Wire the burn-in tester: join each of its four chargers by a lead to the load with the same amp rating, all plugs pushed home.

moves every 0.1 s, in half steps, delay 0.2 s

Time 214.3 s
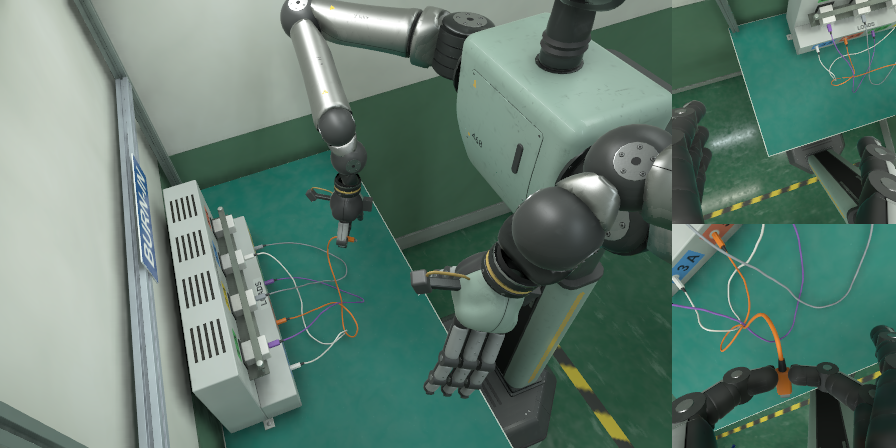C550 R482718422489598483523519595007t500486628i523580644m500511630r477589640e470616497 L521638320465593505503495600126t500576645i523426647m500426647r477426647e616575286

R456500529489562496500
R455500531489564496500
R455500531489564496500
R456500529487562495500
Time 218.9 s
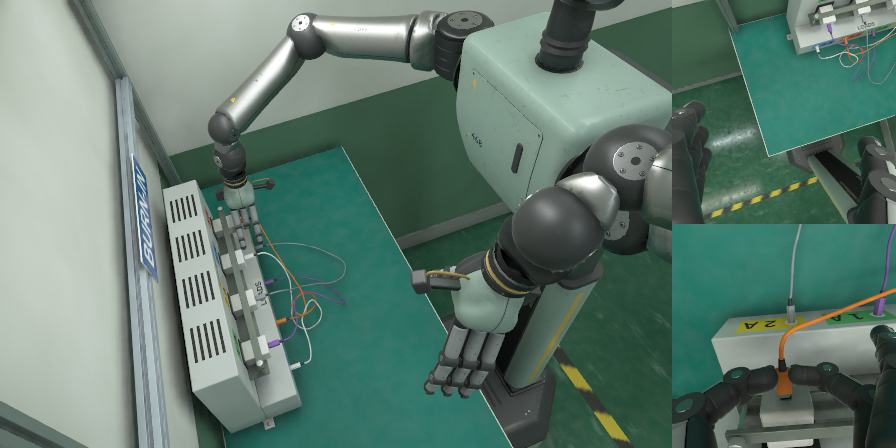C550 R412736456492600495534498406007t500486628i523580645m500511630r477589640e471628500 L521638320465593505503495600126t500576645i523426647m500426647r477426647e616575285

R493498495
R493498495
R491496495
R489496494
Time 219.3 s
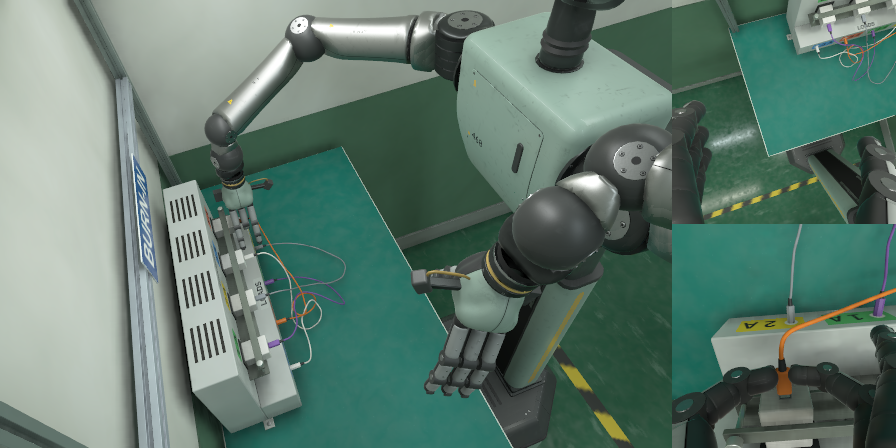C550 R412736456494600496535498406007t500486628i523580645m500511630r477589640e470628498 L521638321465593505503495600126t500576645i523426647m500426647r477426647e616575285

hold
R487496494
hold
R487496494
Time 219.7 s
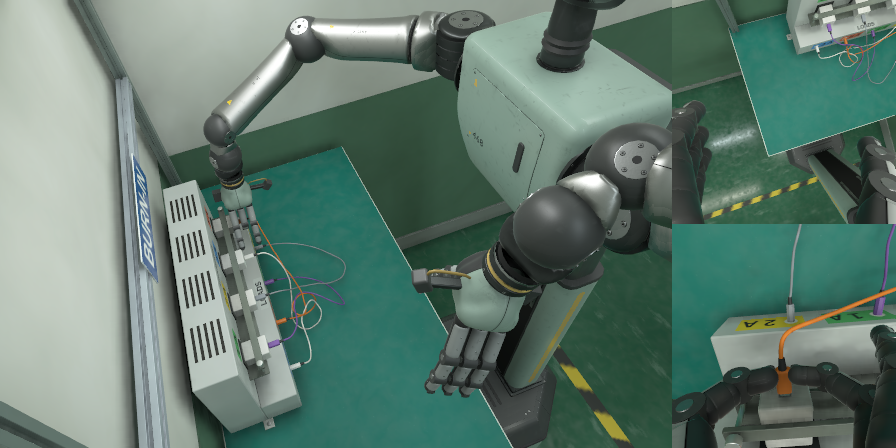C550 R411736456494600496535498406007t500486628i523580645m500511630r477589640e470628497 L521638321465593505503495600126t500576645i523426647m500426647r477426647e616575285

R487496494
R486496493
hold
R486496493
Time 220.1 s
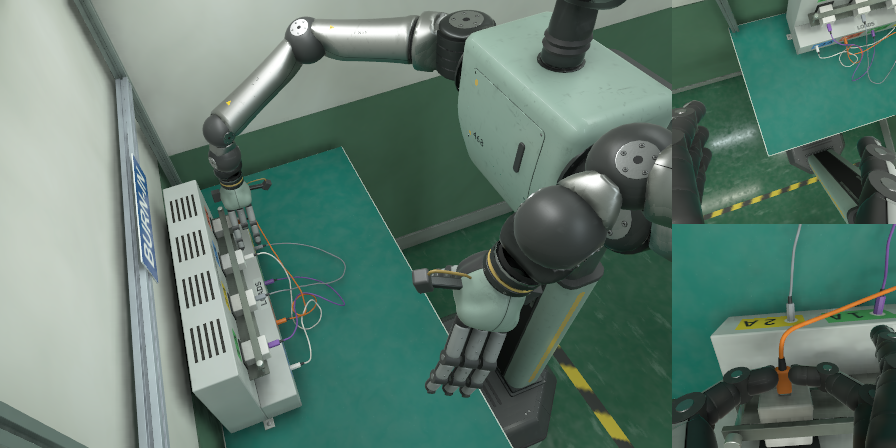C550 R411736455494600496535498406007t500486628i523580645m500511630r477589640e469628496 L521638321465593505503495600126t500576645i523426647m500426647r477426647e616575285

R487496494
hold
hold
hold
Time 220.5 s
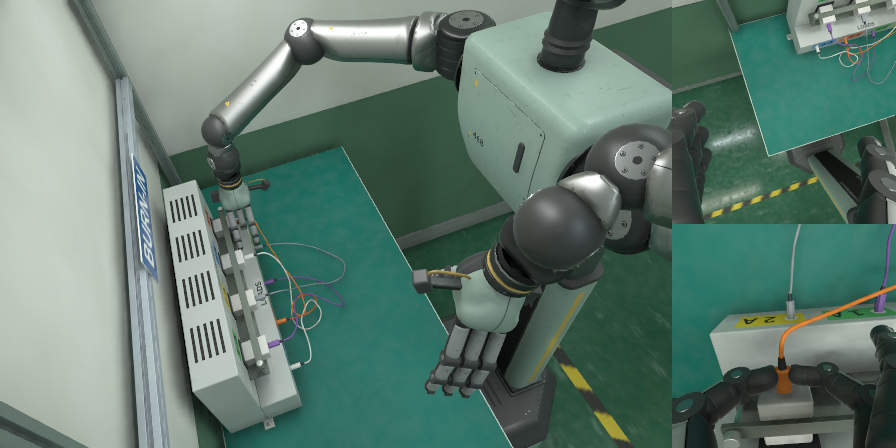C550 R410736455494600496535498406007t500486628i523580645m500511630r477589640e469629495 L521638321465593505503495600126t500576645i523426647m500426647r477426647e616575285

R495498496t500512493i500499500m500479485
R500498500t500504498m500492496
R502498501t500499500i500501500m500499500
Ri500501500m500501500
Rt500499500
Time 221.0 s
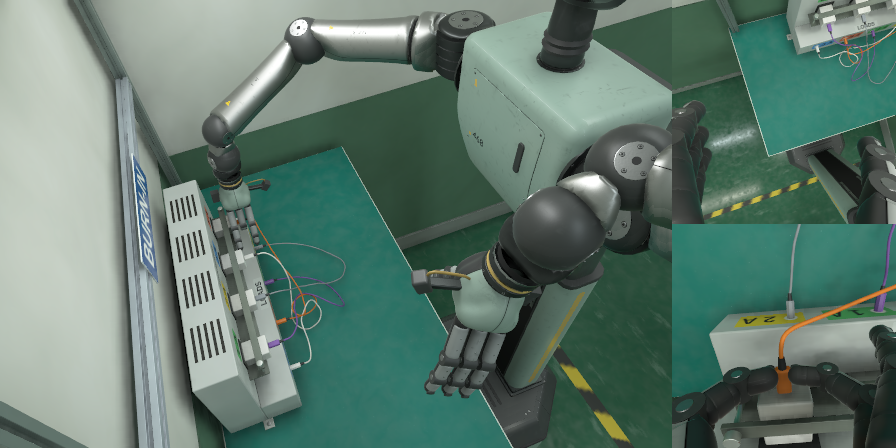C550 R410736455494600496535498406007t500486628i523579645m500511631r477589640e469629496 L521638320465593505503495600126t500576645i523426647m500426647r477426647e616575285

R502494501t500499500m500501500
R513480505t500497500m500503500
R526460509501502504500t500493500i500507496m500507499r500504497
R543434515499514516500t500494500i500513493r500509493e537482581
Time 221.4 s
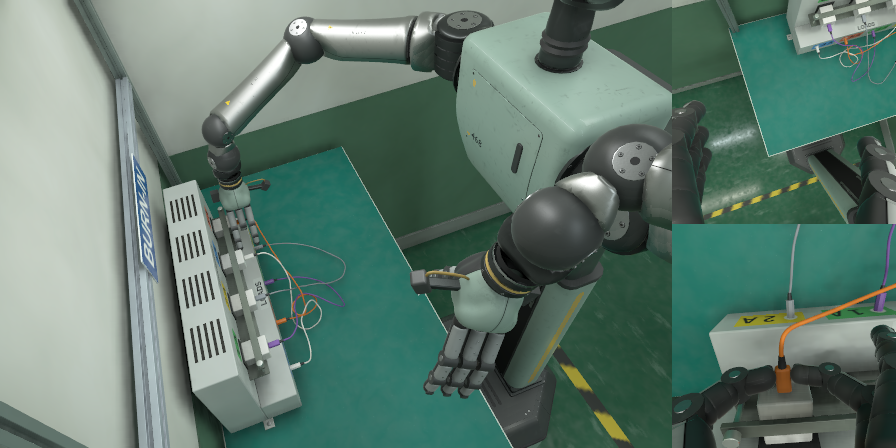C550 R410735455494600496535498406011t500484629i523580645m500513631r477589640e469628496 L521638320465593505503495600126t500576645i523426647m500426647r477426647e616575285

R559416520496526528500t500497500i500517489
R569410526493534538500i500515489m500502500r500506495
R574416526492538542500i500509493r500504497
R566438519495530532500i500507494r500504497
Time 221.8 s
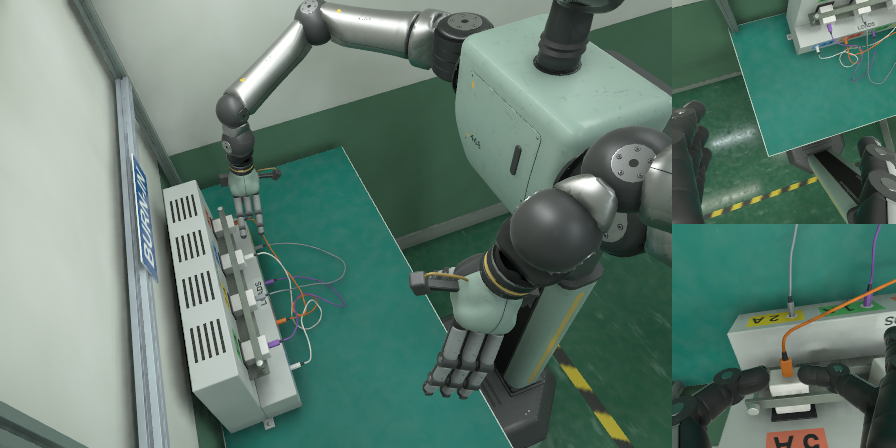C550 R418723458482598496525501403022t500479628i523591639m500519630r477593637e478624513 L521639320465593506503495600126t500576645i523426647m500426647r477426647e617576286

R547458512498518518500
R524480504499508508500r500508493
R510494501r500504496
Rr500504496
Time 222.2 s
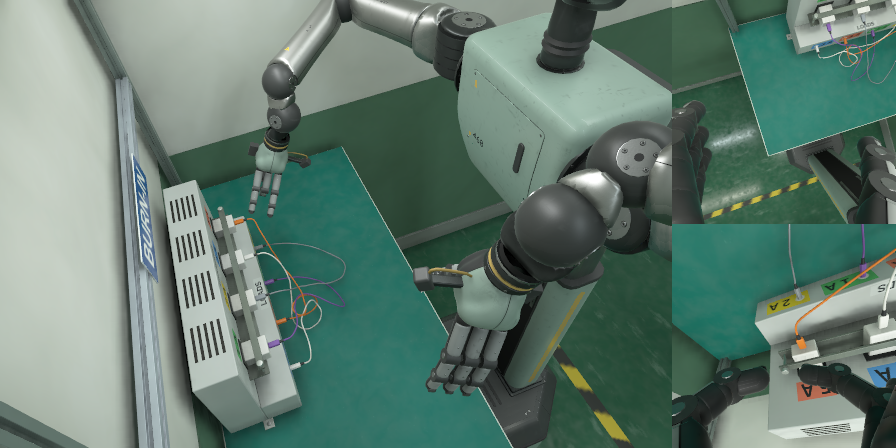C550 R431708463459591498504500400022t500479628i523601630m500519630r477596635e491622528 L521638321465593505503495600126t500576645i523426647m500426647r477426647e616575286

Rr500504496
Rr500502498
hold
hold
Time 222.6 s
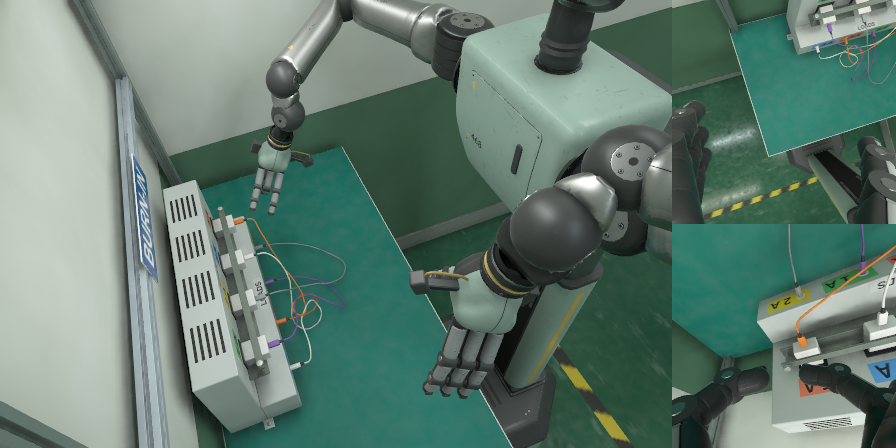C550 R431708463458591499503500400022t500479628i523602629m500519630r477598634e492622529 L521638320465593505503495600126t500576645i523426647m500426647r477426647e616575286

Rr500503498
hold
R504498501r500504497
Rr500505496
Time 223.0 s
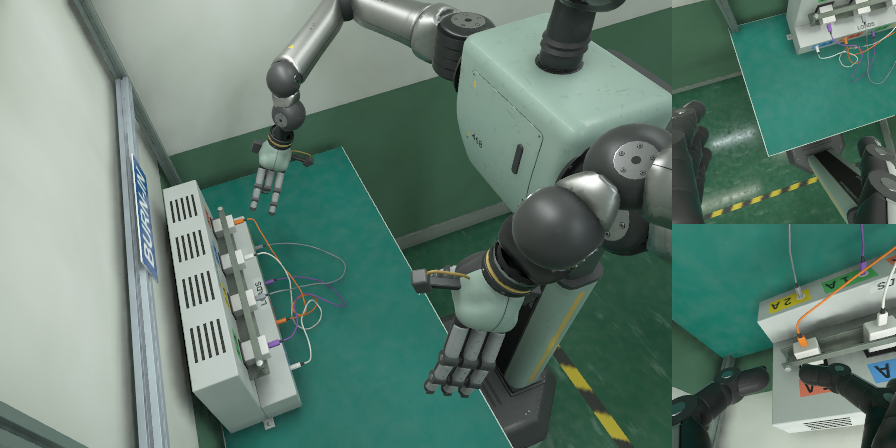C550 R432708463458591499503500400022t500479628i523602629m500519630r477596635e492622529 L521638321465593505503495600126t500576645i523426647m500426647r477426647e616575286

hold
hold
hold
hold
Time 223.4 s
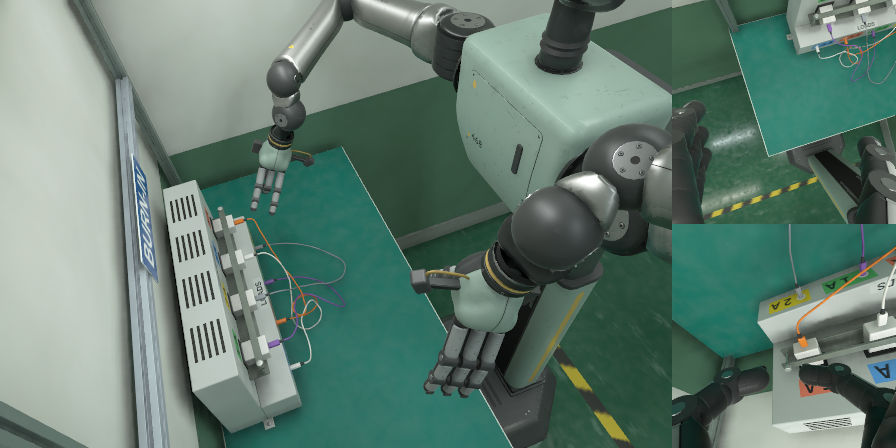C550 R432708463458591499503500400022t500479628i523602629m500519630r477601630e492622529 L521638321465593505503495600126t500576645i523426647m500426647r477426647e616575286

hold
hold
hold
hold
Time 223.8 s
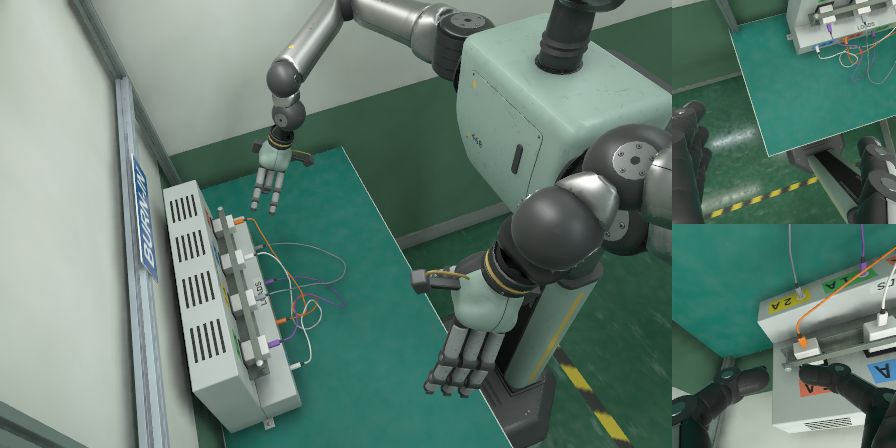C550 R432708463458591499503500400022t500479628i523602629m500519630r477603629e492622529 L521638321465593505503495600126t500576645i523426647m500426647r477426647e616575286

hold
hold
hold
hold
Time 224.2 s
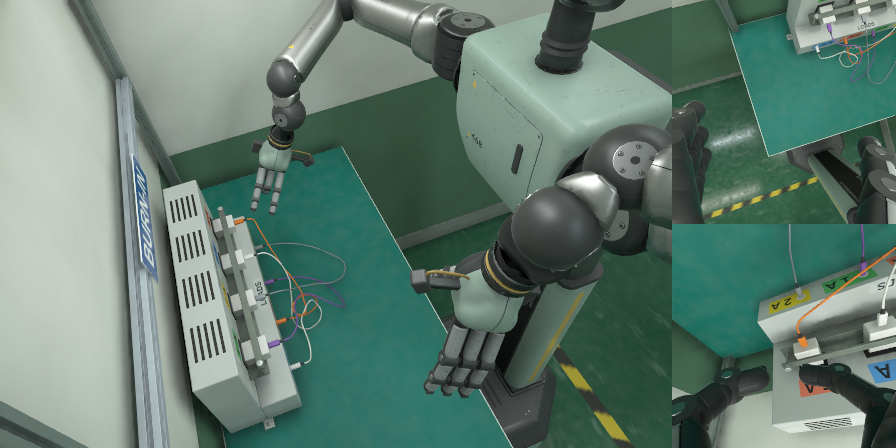C550 R432708463458591499503500400022t500479628i523602629m500519630r477603629e492622529 L521638321465593505503495600126t500576645i523426647m500426647r477426647e616575286

done
